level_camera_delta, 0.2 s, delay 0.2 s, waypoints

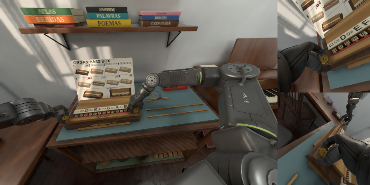R -13 421 344, 2 100 0, -95 2 -31, 35, tips 12 16 105, 20 63 105, 5 63 105, -8 34 55, -18 33 50. L -390 421 287, 0 100 -1, 33 -1 -94, 34, tips 13 -16 104, 19 -62 105, 5 -63 105, -8 -34 52, -18 -33 47. Base. Head -24 40. Camera 519, 0 64 77, 100 0 0

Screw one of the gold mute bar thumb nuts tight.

R498500500499426501484t500509500i500494500m500494500r500499499l500500499 L498500502501383501499t500500500i500500500m500501500r500500503l501500502 B500500500 E501500
